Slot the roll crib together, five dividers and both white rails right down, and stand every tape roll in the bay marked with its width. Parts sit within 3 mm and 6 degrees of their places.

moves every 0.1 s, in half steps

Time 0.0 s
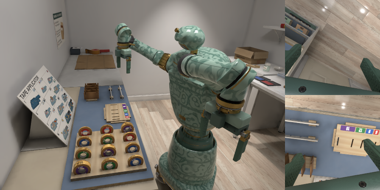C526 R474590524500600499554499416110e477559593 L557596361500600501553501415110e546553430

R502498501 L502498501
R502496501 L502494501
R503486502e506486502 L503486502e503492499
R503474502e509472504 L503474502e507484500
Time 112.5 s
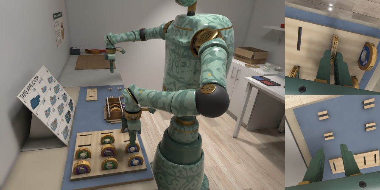C526 R449609572500600500519500402030e504552619 L493632409500600500519500402008e547559365

L500474500
L500446500
L501422503
L498416513
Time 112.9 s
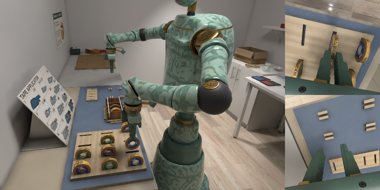C526 R449609572500600500519500402030e504552619 L493623409500600500519500402008e548555364

L487428537
L476450566
L470474586
L466492595500498500500
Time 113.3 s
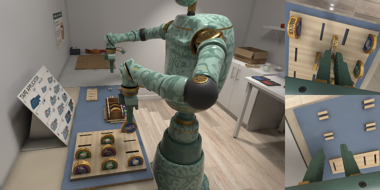C526 R450609572500600500519500402030e504552619 L489612419500600500519500402008e537554367

L464498597
L466500598
L466500598
L464498597
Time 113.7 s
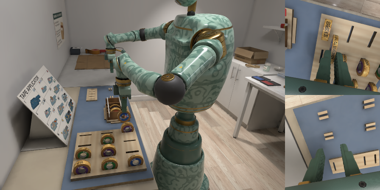C526 R449609572500600500519500402030e504552619 L482611440500600500520500402008e518557380

L466498598e430512576
L466500598e437512580
L466500598e442508584
L464498597e448504586
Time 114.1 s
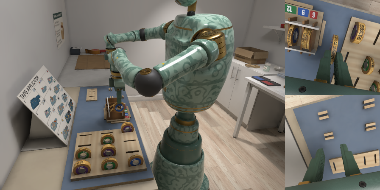C526 R449609572500600500519500402030e504552619 L474611463501600500520499402008e504559397

L467498594e455502586
L470500586e466502581
L478504563
L487506537
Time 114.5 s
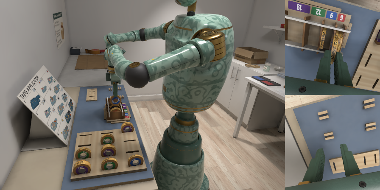C526 R449609572500600500519500402030e504552619 L467612481501600500520499402008e496559415

L494504515
hold
hold
L501500498
hold
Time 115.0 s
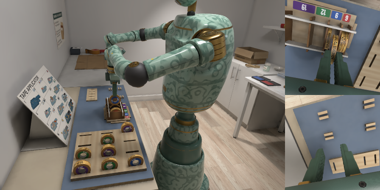C526 R449609572500600500519500402030e504552619 L467612483500600500520500402008e495560416

hold
L501500498
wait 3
L502508501
L502518501
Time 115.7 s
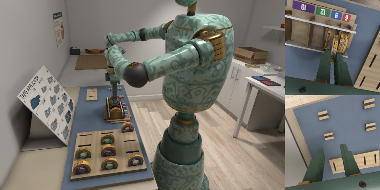C526 R449609572500600500519500402030e504552619 L467613483500600500520500402008e496560416

L502534501
L500548500502500501500
L500554500
L500548500
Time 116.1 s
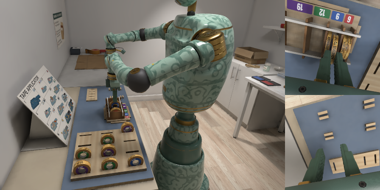C526 R449609572500600500519500402030e504552619 L467623483500600501520501402008e498566417

L501534503
L501520503
L502508501
L502504501
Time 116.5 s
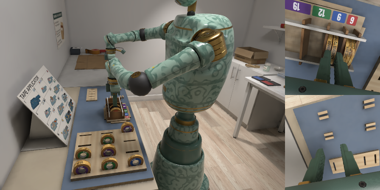C526 R449609572500600500519500402030e504552619 L466628484500600501520501402008e499569418

hold
L500500500
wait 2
L501498498500500500505
hold
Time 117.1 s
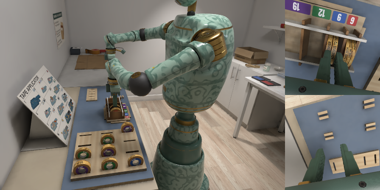C526 R449609572500600500519500402030e504552619 L466628484500600501520501402008e499570418

hold
hold
L503492492500500500510
L509478477
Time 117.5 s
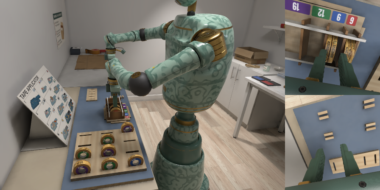C526 R449609572500600500519500402030e504552619 L467628483500600501520501402023e499569418

L517476451e513492450
L526488423e529498427
L534498405e542500412
L535500397e548498409
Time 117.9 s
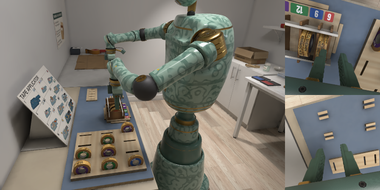C526 R449609572500600500519500402030e504552619 L471625468499600501520501402023e505568403

L535502397e555496414
L533502399
L535502400
L536502399
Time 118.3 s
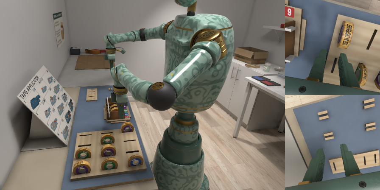C526 R449609572500600500519500402030e504552619 L478625447499600501520501402023e518566385

L533502399
L533502399
L533500399
L533500399498500499500
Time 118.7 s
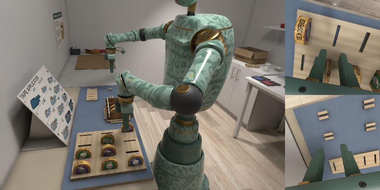C526 R449609572500600500519500402030e504552619 L485625428500600501520501402023e534562371

L535504400
L534508402
L534510402
L530512404
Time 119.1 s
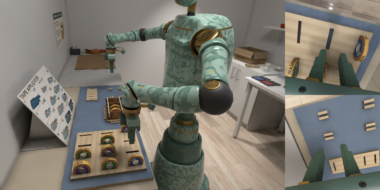C526 R450609572500600500519500402030e504552619 L492627404500600501520501402023e550555363

L527510419
L520508443
L510504468
L504500488
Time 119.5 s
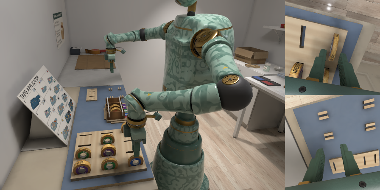C526 R450609572500600500519500402030e504552619 L496629391500600501520501402023e558551361

hold
hold
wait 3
L501500503
hold
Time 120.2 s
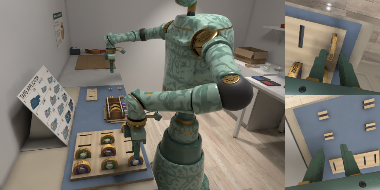C526 R449609572500600500519500402030e504552619 L496629391500600500520500402023e559551361

hold
hold
L500508500
L500516500500502500500
L500518500
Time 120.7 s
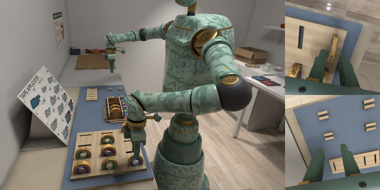C526 R450609572500600500519500402030e504552619 L496631391500600500519500402023e558551361

L502512501
L503506499
hold
hold
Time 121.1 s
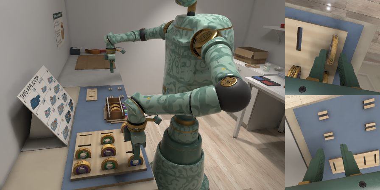C526 R449609572500600500519500402030e504552619 L496632391500600500519500402023e558552361

L500498500498500499484
hold
L500500500500500500500
hold
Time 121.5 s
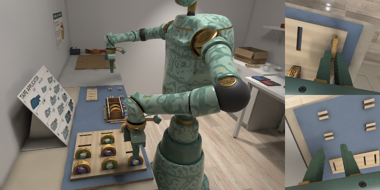C526 R449609572500600500519500402030e504552619 L496632391501600500519500402008e558552361

hold
hold
L500472500
L502444501
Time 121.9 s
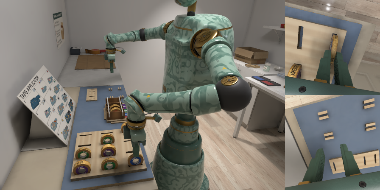C526 R449609572500600500519500402030e504552619 L496630391501600500519500402008e558551361

L498420506
L497414515
L485430543
L476454573
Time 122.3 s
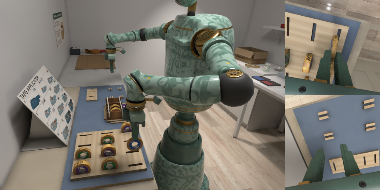C526 R450609572500600500519500402030e504552619 L494613397500600500519500402008e558547360

L468478595
L465492603
L464498604
L465500603
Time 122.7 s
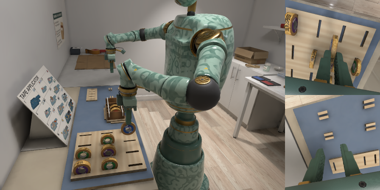C526 R449609572500600500519500402030e504552619 L488611416500600500519499402008e540554366

L467500604
L467500604
L465498603
L467498601
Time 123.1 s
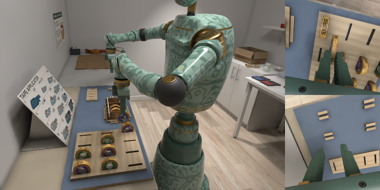C526 R449609572500600500519500402030e504552619 L480611440501600499519499402008e521558378

L468500602
L467500604502498501500
L465498603e437508583
L467498601e444508588
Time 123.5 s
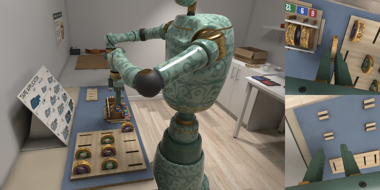C526 R449609572500600500519500402030e504552619 L474611460501600500520499402008e505559395

L468498599e451504588
L471500592e460504586
L478504567
L487506540
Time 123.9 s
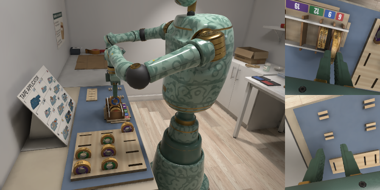C526 R449609572500600500519500402030e504552619 L467612480501600500520499402008e497560412

L496506517
L499502504
hold
hold
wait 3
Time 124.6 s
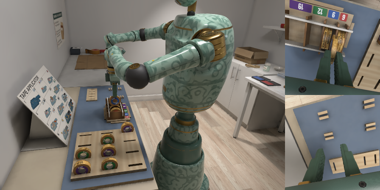C526 R449609572500600500519500402030e504552619 L467612481501600500520500402008e496560414

L502498497
hold
hold
hold
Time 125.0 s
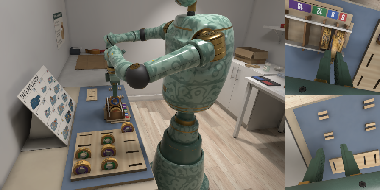C526 R449609572500600500519500402030e504552619 L467612480501600500520500402008e496560414

L501510503500502500500
L501520503
L501518503
L499512504
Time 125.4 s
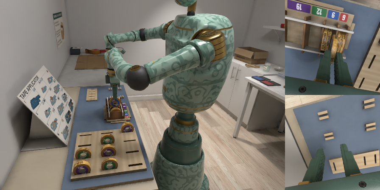C526 R449609572500600500519500402030e504552619 L467615481501600500519500402008e497562415

L501512503
L502516501
L501526498
L500538500
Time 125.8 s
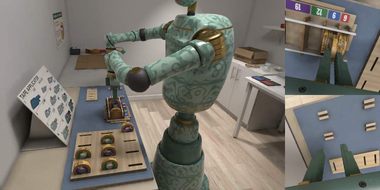C526 R449609572500600500519500402030e504552619 L467619481501600500519500402008e498565415

L500542500
L502538501
L503526499
L501514498
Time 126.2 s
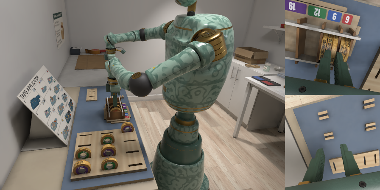C526 R449609572500600500519500402030e504552619 L467627482501600500519500402008e500570417

L500506500
hold
hold
hold
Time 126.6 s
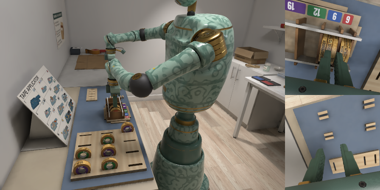C526 R449609572500600500519500402030e504552619 L467628482501600500519500402008e500570417

L501498498500500500504
hold
hold
hold
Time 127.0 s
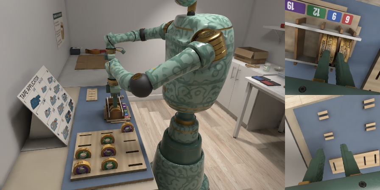C526 R449609572500600500519500402030e504552619 L467628481501600500519500402012e500570417

L500492493500500500513
L499478480
L499476456
L499488424e522498440
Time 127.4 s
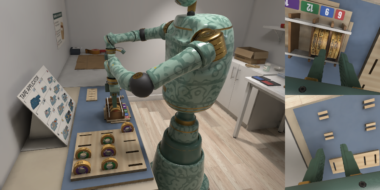C526 R449609572500600500519500402030e504552619 L467625477501600500519500402025e500568412

L499498407
L499502400
L498504401
L498504401
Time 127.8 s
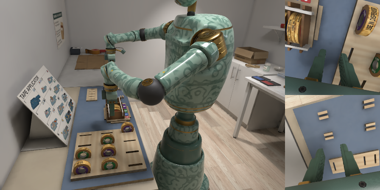C526 R449609572500600500519500402030e504552619 L466625454500600501519501402025e508568397

L498506401
L498508401
L497512403
L499512407
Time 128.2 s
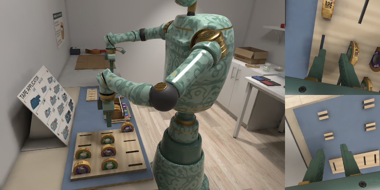C526 R449609572500600500519500402030e504552619 L465627433501600501519500402025e517566385

L499510424
L499506446
L499504470499498502500
hold
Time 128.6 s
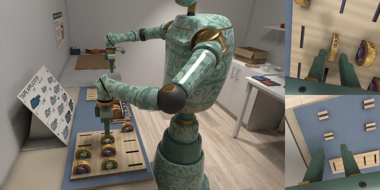C526 R449609572500600500519500402030e504552619 L464629423500600500520500402025e523566380

L501500498
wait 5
L501498503
hold
hold
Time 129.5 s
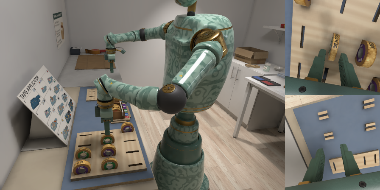C526 R449609572500600500519500402030e504552619 L464629423500600500520500402025e523566380

hold
L501510498
L501518498500502500500
L501516498
